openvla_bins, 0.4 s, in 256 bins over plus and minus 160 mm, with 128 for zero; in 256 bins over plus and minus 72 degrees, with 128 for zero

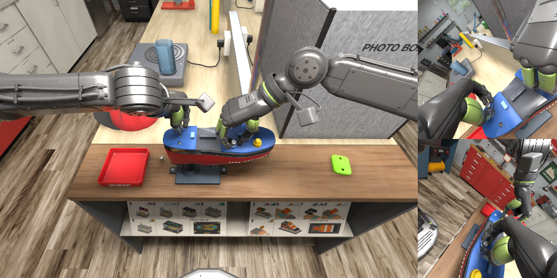R 63 7 503, -4 64 77, -100 -1 -3, 11, tips 15 34 123, 24 61 126, 6 59 125, -10 41 57, -22 41 52. L -74 -32 533, 2 62 78, -17 78 -61, 11, tips 15 -34 124, 25 -59 125, 6 -61 125, -10 -41 57, -21 -40 52. Base. Head 0 50. Camera 1395, 0 -64 -77

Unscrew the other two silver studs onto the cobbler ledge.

128 128 129 128 99 93 0 128 126 129 128 130 129 128 130 129 128 129 127 128 129 127 128 127 128 128 98 93 0 128 127 128 128 128 128 128 128 128 127 126 127 128 127 127 128 128 128 128 128
